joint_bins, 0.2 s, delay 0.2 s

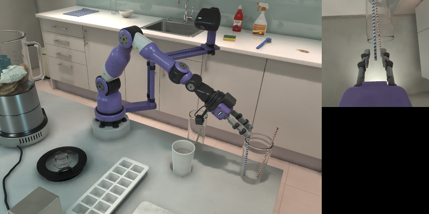R joints -36 26 91 -15 9 -4, 379 357 191, 47 66 -58, -79 62 6, 28. Camera 964 -86 649, -83 25 -49, 28 96 2

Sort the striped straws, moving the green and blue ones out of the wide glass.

128 128 128 128 128 128 0
